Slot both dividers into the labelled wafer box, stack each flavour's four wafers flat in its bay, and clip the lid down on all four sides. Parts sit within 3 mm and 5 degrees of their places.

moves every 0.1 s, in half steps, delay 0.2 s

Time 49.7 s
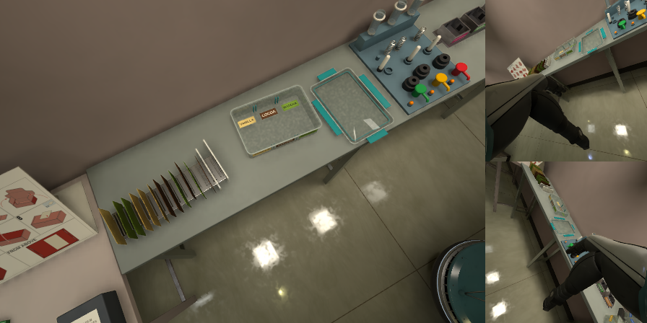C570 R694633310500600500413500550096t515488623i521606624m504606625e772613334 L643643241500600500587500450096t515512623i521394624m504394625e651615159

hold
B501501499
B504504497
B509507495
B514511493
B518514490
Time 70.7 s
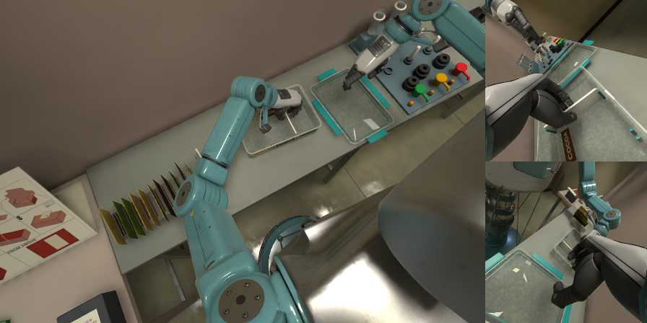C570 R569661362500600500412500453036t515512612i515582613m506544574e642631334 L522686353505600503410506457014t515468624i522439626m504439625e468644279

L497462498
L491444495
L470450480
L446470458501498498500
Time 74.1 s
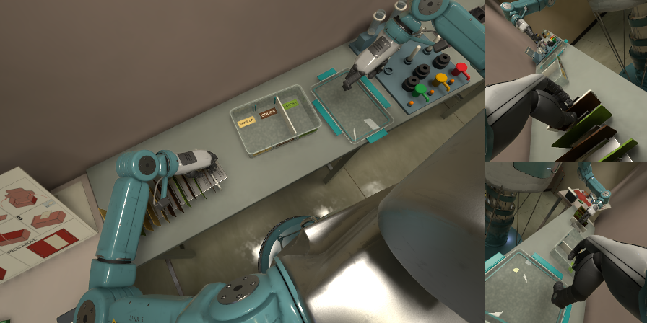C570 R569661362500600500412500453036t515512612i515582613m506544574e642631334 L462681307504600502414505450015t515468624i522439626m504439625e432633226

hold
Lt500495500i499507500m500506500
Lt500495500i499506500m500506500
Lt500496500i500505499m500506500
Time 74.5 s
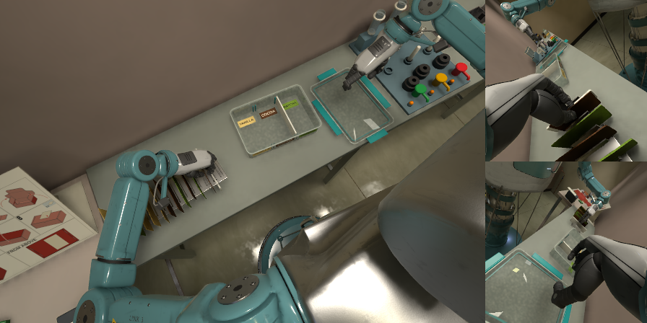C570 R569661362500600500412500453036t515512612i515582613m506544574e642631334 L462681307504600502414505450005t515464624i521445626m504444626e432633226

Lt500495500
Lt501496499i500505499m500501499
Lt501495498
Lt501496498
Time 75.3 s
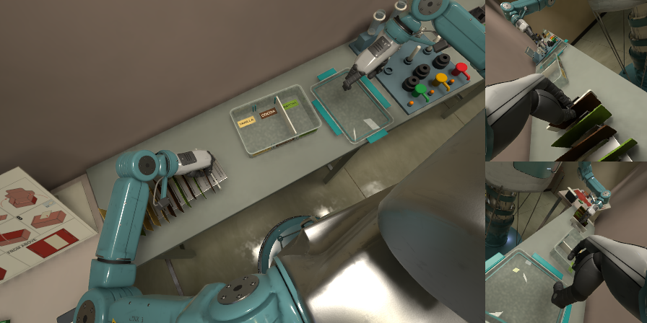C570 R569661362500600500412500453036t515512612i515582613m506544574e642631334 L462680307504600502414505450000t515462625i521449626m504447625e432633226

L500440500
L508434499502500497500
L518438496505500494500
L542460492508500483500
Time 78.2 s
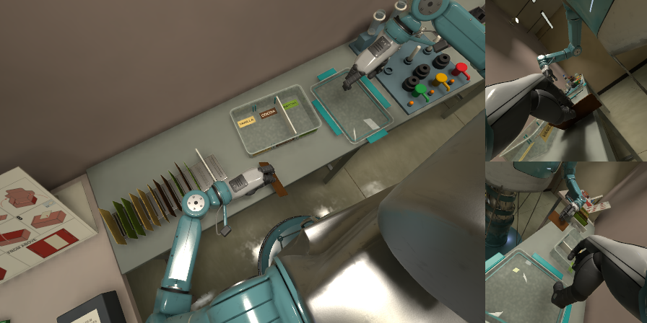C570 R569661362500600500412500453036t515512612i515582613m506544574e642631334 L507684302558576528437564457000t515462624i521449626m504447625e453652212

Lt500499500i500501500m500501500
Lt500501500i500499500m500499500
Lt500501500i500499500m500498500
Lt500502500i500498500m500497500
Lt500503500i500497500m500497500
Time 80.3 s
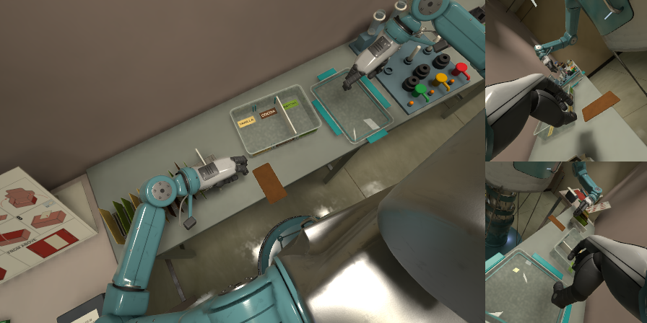C570 R569661362500600500412500453036t515512612i515582613m506544574e642631334 L483673304534592516422538451015t515468625i522438626m504438626e434635218

L446504527487500530500
L449508524487500530500
L454518523488500526500
L467524517491500518500
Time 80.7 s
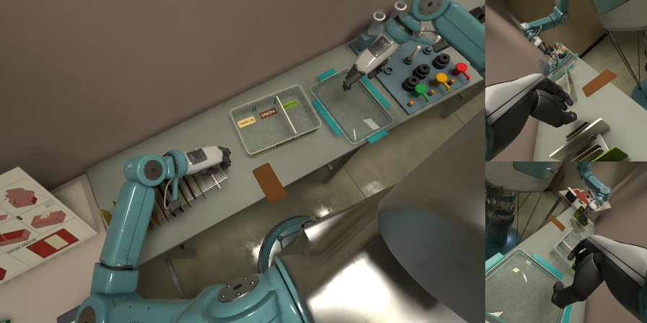C570 R569661362500600500412500453036t515512612i515582613m506544574e642631334 L470674309513599506416514448015t515468625i522438626m504438626e431633227

L484526508496500512500
L496522502
L500512500
hold
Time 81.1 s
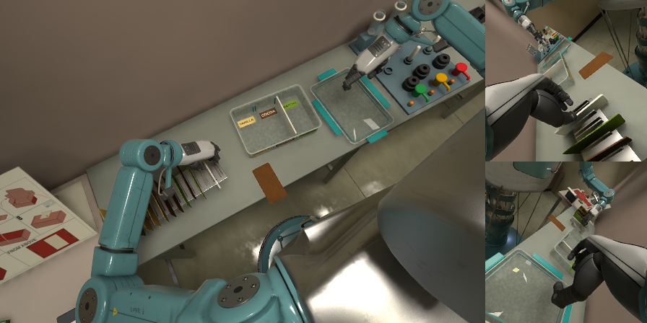C570 R569661362500600500412500453036t515512612i515582613m506544574e642631334 L464679312501600501415501448015t515468625i522438626m504438626e432634231

hold
hold
L500510500500500497500
L500520500
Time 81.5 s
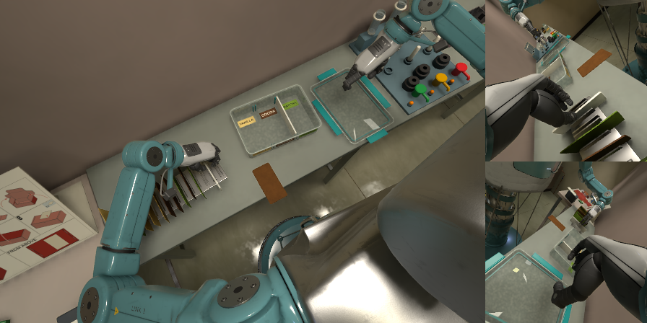C570 R569661362500600500412500453036t515512612i515582613m506544574e642631334 L464679312501600501415501448015t515468625i522438626m504438626e432634231

L500526500502500497500
L500524500
L501514498
L500506500
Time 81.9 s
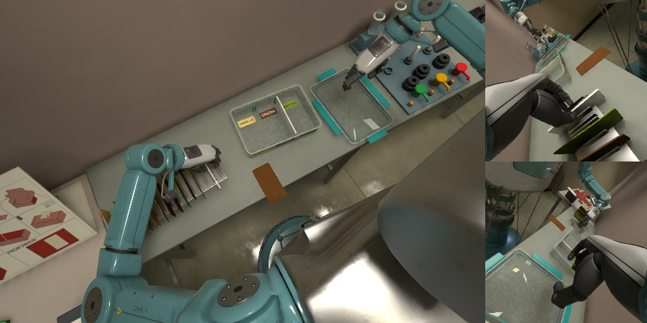C570 R569661362500600500412500453036t515512612i515582613m506544574e642631334 L464684312503600502415503448015t515468625i522438626m504438626e433636231

hold
L500500500
Lt500496500i499504500m501504500
Lt500494500i499507500m501506500
Lt500494500
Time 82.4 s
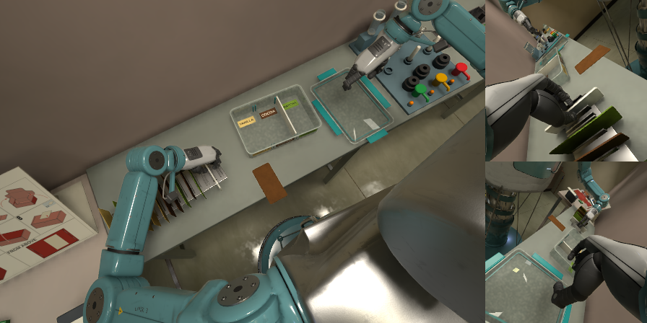C570 R569661362500600500412500453036t515512612i515582613m506544574e642631334 L464685312503600502415503448014t515467625i522438626m504438626e433636231

Lt500494499i500507499m500506499
Lt500499499i500506499m500506499
Lt500498500i500504500m500503500
L500500500t501493498i500504498m500500499
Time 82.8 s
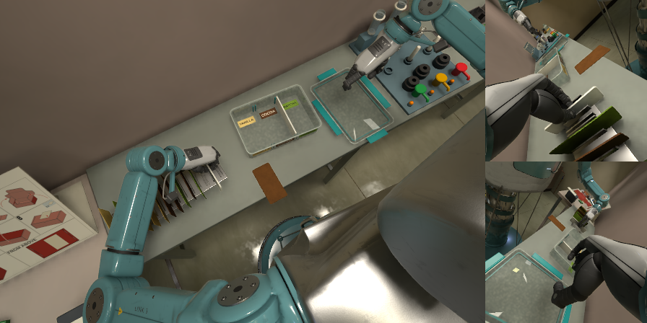C570 R569661362500600500412500453036t515512612i515582613m506544574e642631334 L464685312503600502415503448002t515462625i521446626m504445625e433636230

Lt501487496i500505497m500500499
L498498499t502484494i499507496m500502498
L498488499i499508497
L500474500i499509496m500504498
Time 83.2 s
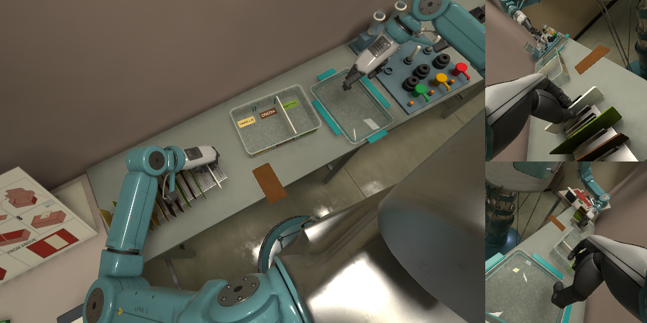C570 R569661362500600500412500453036t515512612i515582613m506544574e642631334 L464685311503600502415503448000t515461624i521447625m504446625e433636230

L499452502t501488496i500510496
L502436504
L522440517498500499500
L545456537498498499500
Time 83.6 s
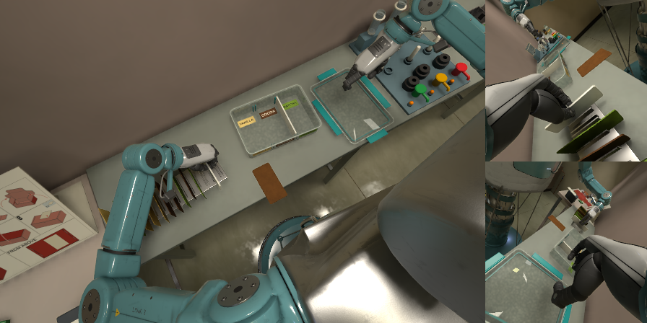C570 R569661362500600500412500453036t515512612i515582613m506544574e642631334 L464677312503600502415503448000t515460624i521447625m504445625e431633231

L564480555499496502500
L575496563499496502500
L583502567499496502500
L583502567500496500500
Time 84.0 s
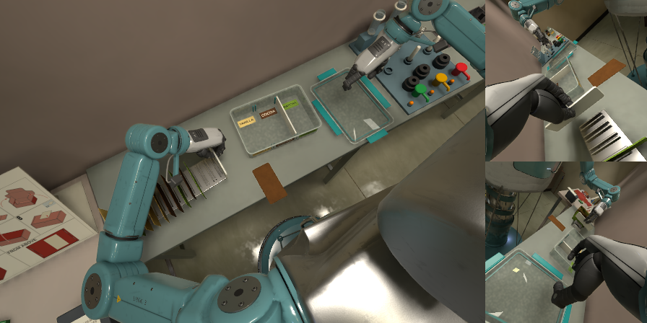C570 R569661362500600500412500453036t515512612i515582613m506544574e642631334 L474670320502600501416502446000t515461624i522447625m504445625e435636244

L581502568500496500500
L580502567500496503500
L576502562500496503500
L567502554
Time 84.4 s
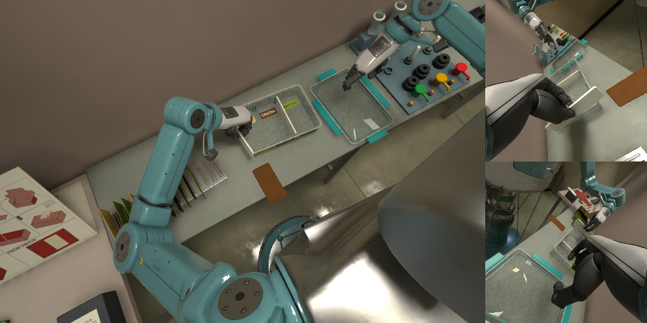C570 R569661362500600500412500453036t515512612i515582613m506544574e642631334 L491671335501600500417501444000t515461624i522447625m504445625e445640262

L548500540500498500500
L530500523
L513500510
L503500502
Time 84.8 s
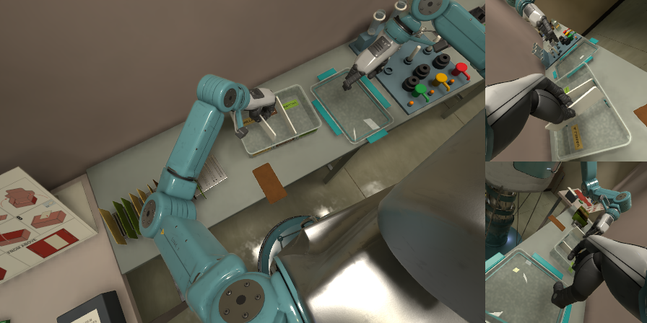C570 R569661362500600500412500453036t515512612i515582613m506544574e642631334 L504671345500600499418500442000t515461624i522447625m504445625e453641272

hold
L500500500
hold
L500502500500498503500
L500506500499496507500
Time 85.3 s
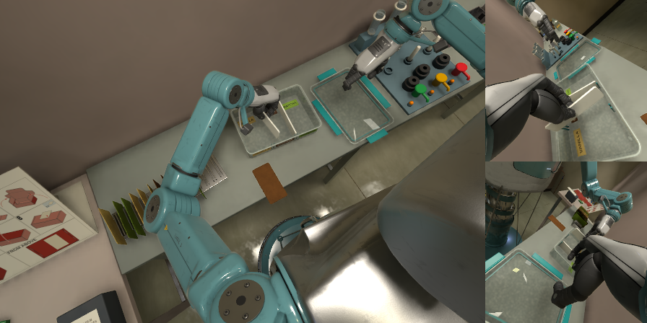C570 R569661362500600500412500453036t515512612i515582613m506544574e642631334 L505671346500600499418500442000t515461624i522447625m504445625e453641272

L500508500497494510500
L499512502496494512500
L499516502497498510500
L498520499499504504500
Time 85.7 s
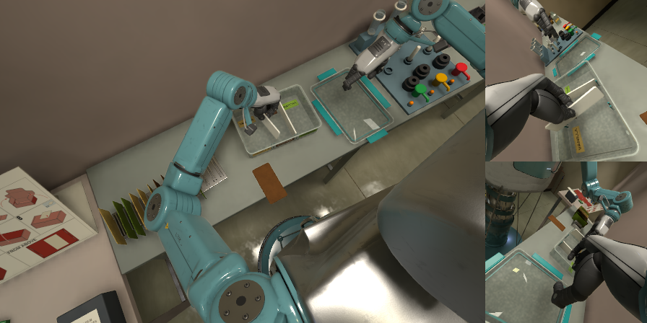C570 R569661362500600500412500453036t515512612i515582613m506544574e642631334 L504673346494600498421494439000t515461624i522447625m504445625e454640274

L500516500500514500500
L500510500500522500500
L500506500500524500500
L500506500500524500500
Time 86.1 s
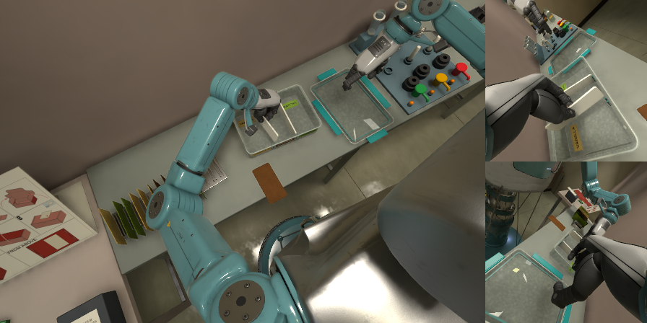C570 R569661362500600500412500453036t515512612i515582613m506544574e642631334 L504676346491600498416492447000t515461624i522447625m504446625e455640274

L500504500500518500500t502487496
L500502500500510500500
L500502500500504500500
hold
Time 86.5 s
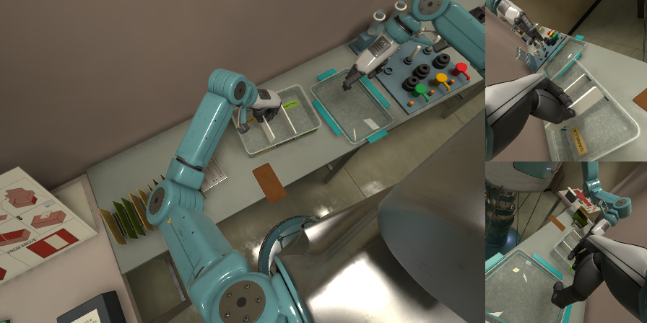C570 R569661362500600500412500453036t515512612i515582613m506544574e642631334 L504676346491600499410492458000t515461624i522447625m504446625e455639276

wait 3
L497502500501500498500
L497504500
hold
L500506500
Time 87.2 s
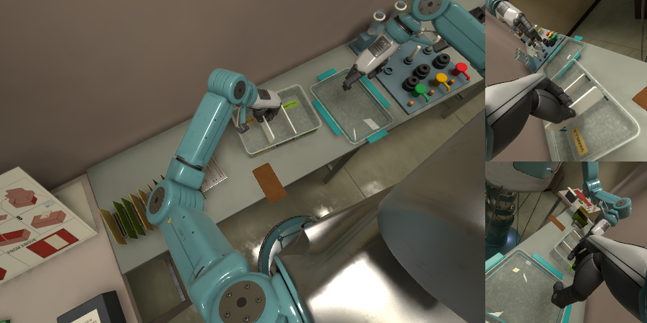C570 R569661362500600500412500453036t515512612i515582613m506544574e642631334 L504677346492600500409493459000t515461625i522447625m504445625e455639275

L500508500
L500508500
L500510500
L500500500
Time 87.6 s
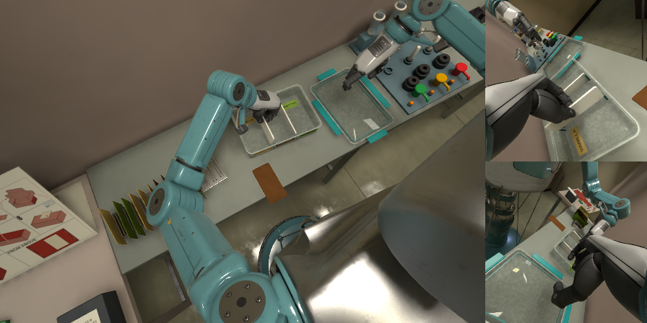C570 R569661362500600500412500453036t515512612i515582613m506544574e642631334 L504677346492600500409493459000t515461625i522447625m504446625e455640275

hold
hold
hold
hold
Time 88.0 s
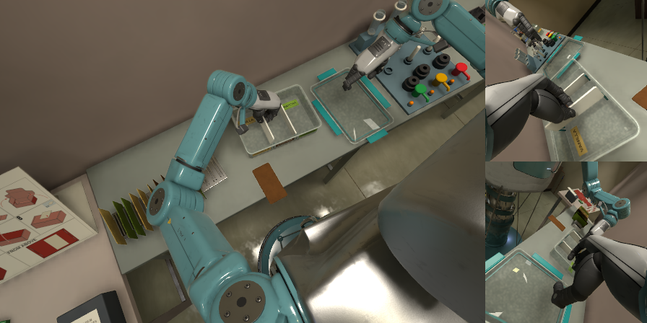C570 R569661362500600500412500453036t515512612i515582613m506544574e642631334 L504677346492600500409493458000t515461625i522447625m504446625e455640275

hold
L500498500
L500496500
hold
L500496500
hold
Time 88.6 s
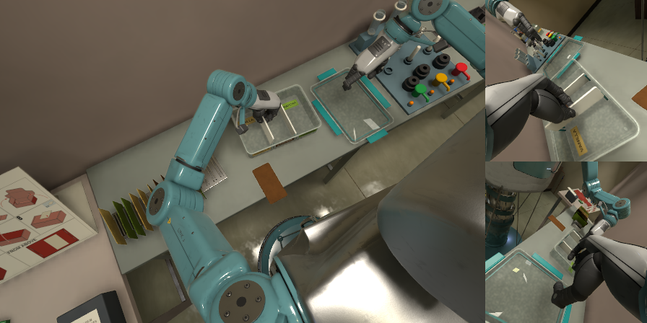C570 R569661362500600500412500453036t515512612i515582613m506544574e642631334 L504677346492600500409492459000t515461625i522447625m504446625e455639275

hold
L500498500500500497500
L500498500505500486500
L497498500510498477500
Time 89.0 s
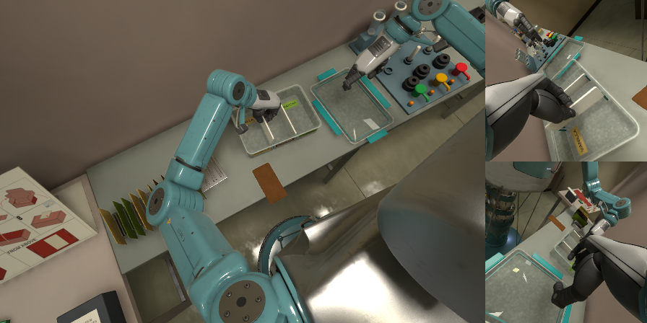C570 R569661362500600500412500453036t515512612i515582613m506544574e642631334 L504677346493600500409493459000t515461625i522447625m504446625e455639275

L497500498508498483500
L498502499
L502504501
L502508501
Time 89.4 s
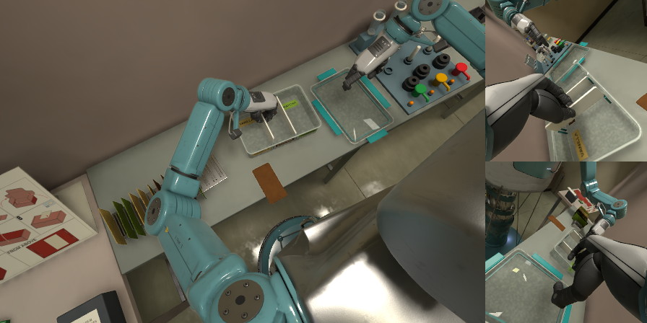C570 R569661362500600500412500453036t515512612i515582613m506544574e642631334 L504676346503600505410505458000t515461625i522447625m504446625e454642271

L500508500
L500508500
L500510500
L500512500
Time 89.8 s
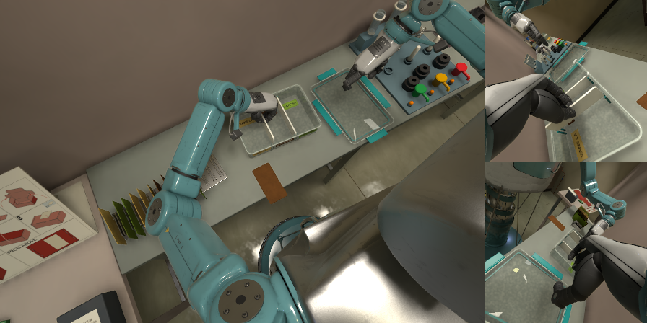C570 R569661362500600500412500453036t515512612i515582613m506544574e642631334 L504678346503600505410505458000t515461625i522447625m504445625e454642271

L500514500
L500514500
L500514500
L499512502
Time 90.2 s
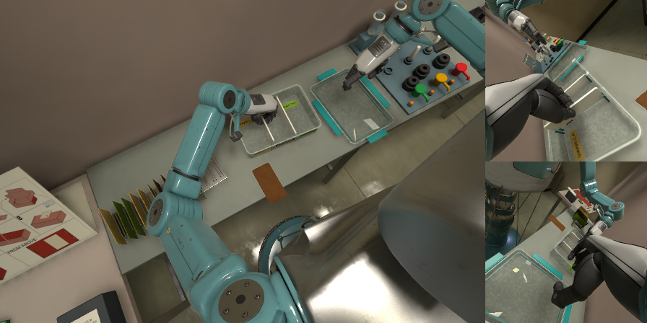C570 R569661362500600500412500453036t515512612i515582613m506544574e642631334 L504680346503600505410505458000t515461625i522447625m504446625e455643271

L500512500
L500512500
L500512500
L500512500
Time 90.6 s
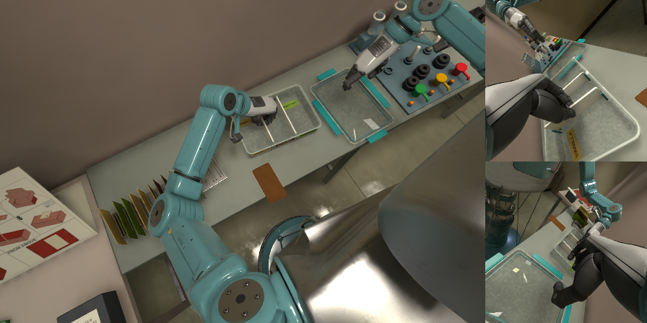C570 R569661362500600500412500453036t515512612i515582613m506544574e642631334 L504683346503600505410505458000t515461625i522447625m504446625e455644270

L500512500
L500514500
L500514500
L500512500
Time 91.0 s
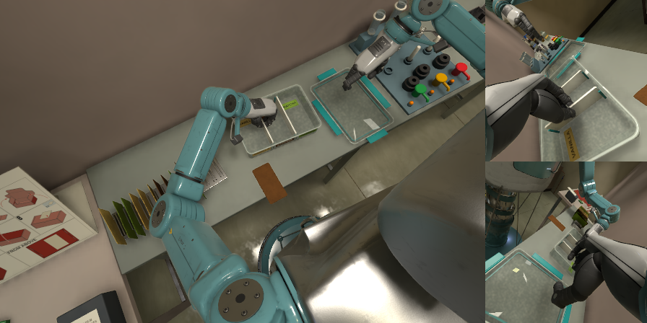C570 R569661362500600500412500453036t515512612i515582613m506544574e642631334 L504685346503600505410505458000t515461625i522447625m504446625e456645270

hold
L500500500t503486495
hold
hold
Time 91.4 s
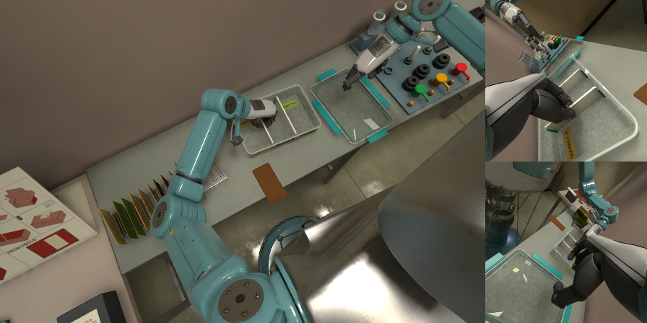C570 R569661362500600500412500453036t515512612i515582613m506544574e642631334 L504686346503600505410505458000t515461625i522447625m504446625e456645270

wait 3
Lt501492497i499506498m500503499
Lt500499500i500501500m500501500
L500500500t500501500i500499500m500499500
Lt500501500i500498500m500498500
Lt500502500i500498500m500497500
Lt500502500i500497500m500497500
Lt500506500i500494500m500495500
Lt500504500
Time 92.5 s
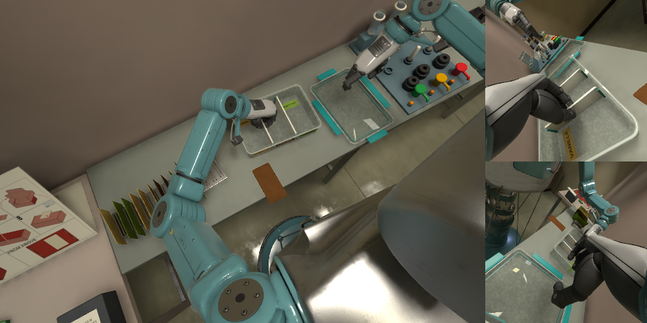C570 R569661362500600500412500453036t515512612i515582613m506544574e642631334 L504686346503600504410505458005t515463625i522445625m504443625e456645270

Li499496500
hold
hold
hold
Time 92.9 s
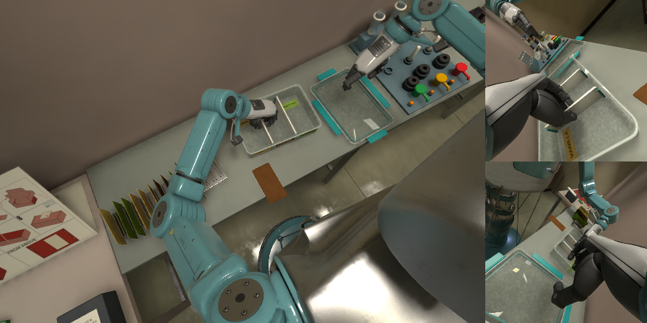C570 R569661362500600500412500453036t515512612i515582613m506544574e642631334 L504686346503600504410505458014t515467625i521439625m504439625e456645270

R491502493 L500488500
R476506482 L500474500
R455512467 L497454498
R437516454 L489442491
R423518443 L468452473499498502500
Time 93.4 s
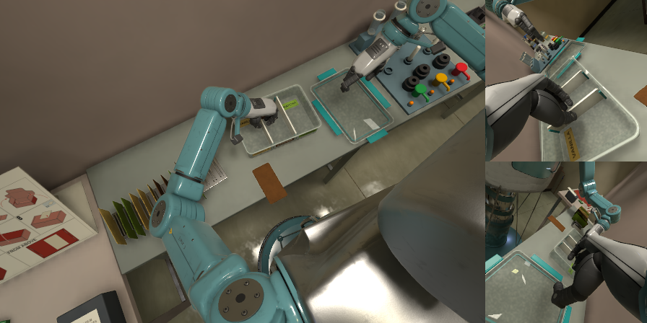C570 R565662359500600500412500453036t515512612i515582613m506544574e639633335 L504682346503600504410505458014t515467625i521439625m504439625e454643270

R417520438 L444474451
R413522435 L428490439497496500500
R413522435 L422496434496496502500
R413520435 L423498433496496502500
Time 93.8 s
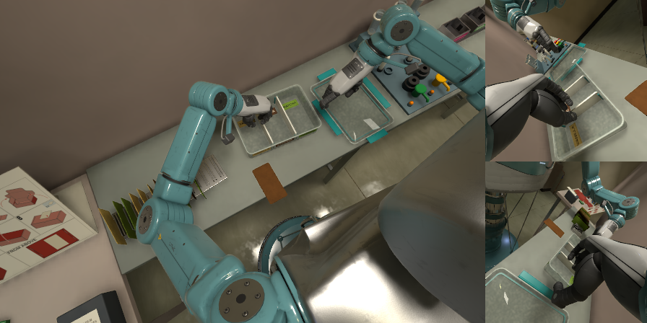C570 R549666347500600500412500453036t515512612i515582613m506544574e629640335 L496674338502600504410504456014t515467625i521439625m504439625e446641262

R413520435500500500500 L423498433496496502500
R413522435 L423500433496494502500
R415522437 L422500434
R415520437 L422498434498496503500
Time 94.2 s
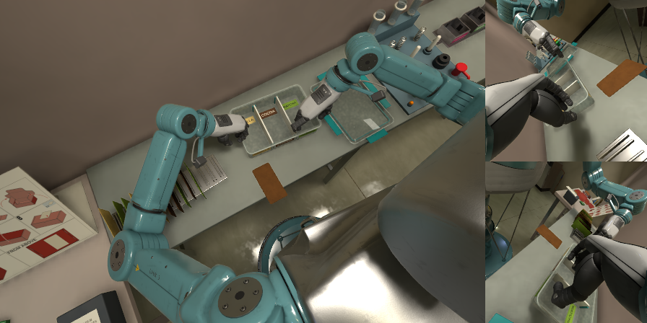C570 R530670333501600500412500453036t515512612i515582613m506544574e613646334 L479673324501600502412502453014t515467625i521439625m504439625e436637245

R415522437 L425498434498494503500
R417526438502500501500 L429500438496494502500
R423532443 L438502447
R446548458 L460510467
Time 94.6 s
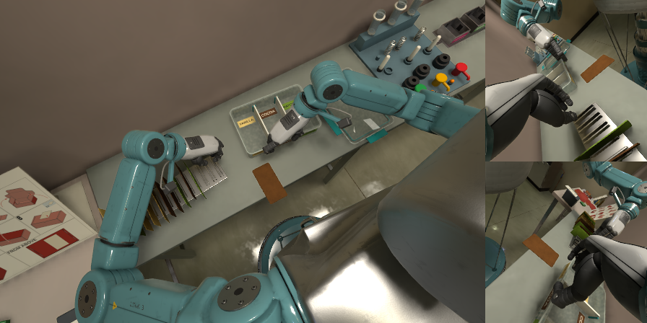C570 R512675320501600500412500453036t515512612i515582613m506544574e597649329 L462673310499600501414499449014t515467625i521439625m504439625e429629229

R470562477 L481516485499498502500
R489556491 L494512495
R498538499
R500520500
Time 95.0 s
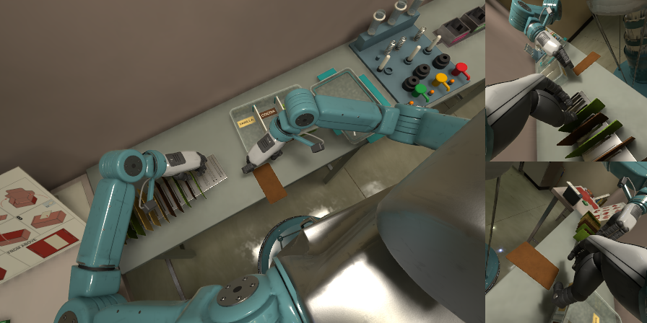C570 R502686312501600500412501453036t515512612i515582613m506544574e591653324 L455675303498600499414498448014t515467625i521439625m504439625e428626223

hold
hold
hold
R502506501 L500510500
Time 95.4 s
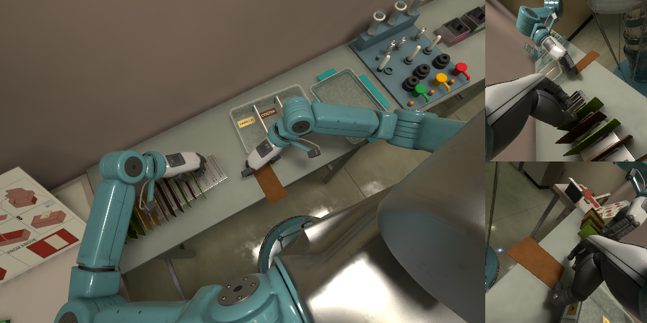C570 R502690312500600500412500453036t515512612i515582613m506544574e591653323 L455675303498600499414498448014t515467625i521439625m504439625e428626223

R503514502500502500500 L500520500500502497500
R503522502 L500526500
R503524502 L500522500501500498500
R502522501 L498516499501500498500
R502518501 L497508498
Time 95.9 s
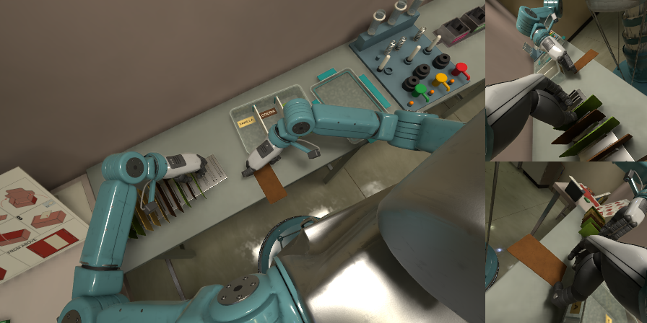C570 R502693312500600500411500454036t515512612i515582613m506544574e593654322 L455679303499600499414499449014t515467625i521439625m504439625e429628223

hold
R500504500 L498500499
hold
hold
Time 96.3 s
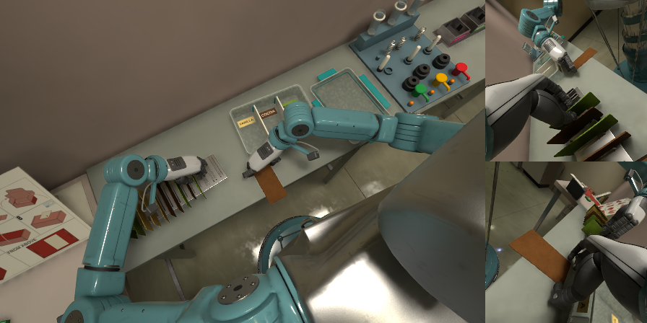C570 R502695313500600500411500454036t515512612i515582613m506544574e593655322 L455681303500600500414500449014t515467625i521439625m504439625e429628223

R500506500t500503496i500497496 Lt500495499i500503500m500502500
Rt501505495i501495495 Lt500493499i500505500m500504500
Lt500494500i500505500m500504500
Rt499500500i500499499 Lt500496500i500505500m500505500
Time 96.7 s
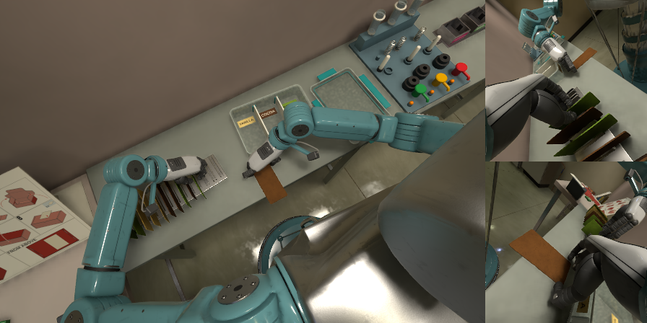C570 R502696313500600500411500454034t515513610i515580610m506544574e593655322 L454681303500600499414500449011t515465624i521440625m504440625e429628223

Rt499502501i500496499m500500498 Lt500496500i500505500m500505500
R500498500i501495499m500500497 L500498500t500496500i500506500m500505500
R500490503t500504500i501495499m500500497 L500488500t500501500i500501500m500505500
R502476507t500504499m500500497 L503476500501500498500t500496498i500503498m500500499
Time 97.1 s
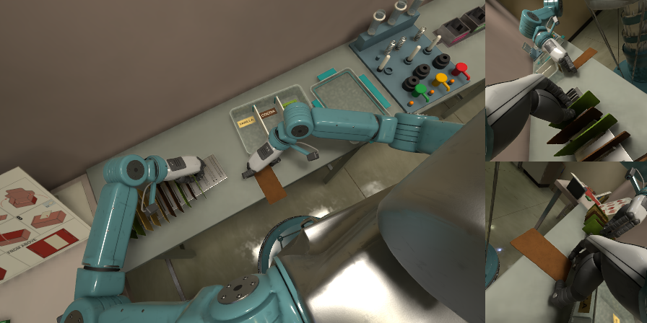C570 R502696312500600500411500454033t516514609i516580608m506544574e593655322 L454681303500600499414500449000t515461625i521445626m504445625e429628223

R505452514i500496499m500500497 L518468499505500494500t501494498
R505432519m500500497 L535468497507502488500t501492498i500504499m500500499
R506418522 L559482495512502479500
R507414523m500500497 L579496496515502471500m500503500
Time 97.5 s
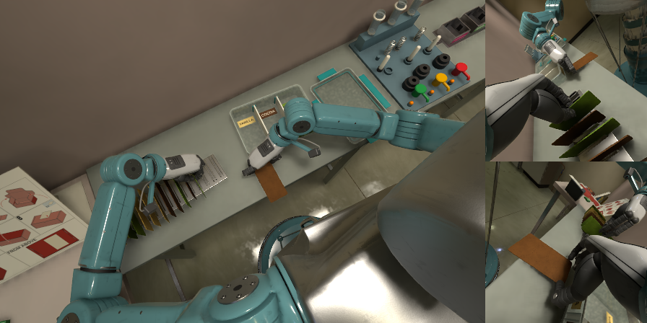C570 R503689315500600500411500454033t516514609i516579608m506544570e593652325 L457675303503600502414504449000t515460624i521446625m504445625e429627222

R508412526 L591504494517502468500
R508412532500502497500 L591504494519502466500
R512420543 L591506494519502466500
R515432555500504497500 L591506494517502468500
